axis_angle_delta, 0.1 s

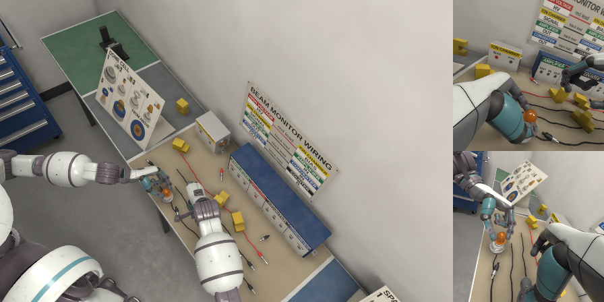R 514 -245 1003, -2 8 -100, 76 65 4, 32, tips 24 22 136, 24 94 139, 9 54 93. L 510 -105 950, -5 -78 -63, -100 7 0, 13, tips 22 -35 153, 23 -82 155, 9 -55 79. Camera 116 -538 2293, 46 21 -86, 53 -85 8

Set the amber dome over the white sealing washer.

right position: 0.0 0.0 0.0; gripper: 3.3; thumb: 0.0 0.0 0.1; index: 0.0 0.0 0.0; middle: 0.0 0.0 0.0
left position: 0.0 0.0 -1.3; rotation: -1.00 0.04 0.05 0.1; gripper: 0.0; thumb: 0.1 -1.2 -0.3; index: 0.2 1.1 -0.3; middle: 0.0 0.0 0.0
